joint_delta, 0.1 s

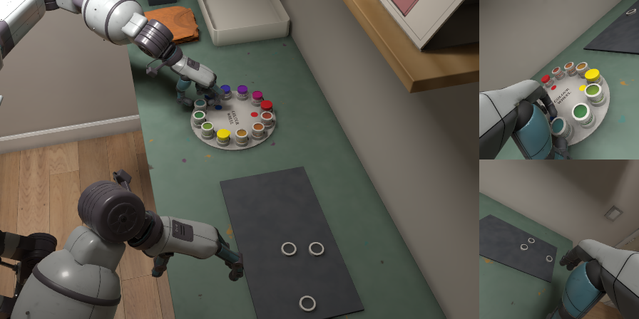R joints 99 60 -34 123 -115 101 -135, 680 -306 227, 0 0 -100, 100 0 0, 119, tips 21 -14 152, 30 130 154, 6 130 155. L joints 115 79 -82 122 60 -60 46, 686 370 37, 2 0 -100, -100 8 -2, 29, tips 24 -23 134, 25 -91 135, 9 -54 83. Torso joints 281. Base. Camera 732 -805 1088, 4 67 -74, 100 -6 0

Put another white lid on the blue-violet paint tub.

Rt500500500i500500500 L501500501500502498499499t500498499i500500500m500500508 B500500500
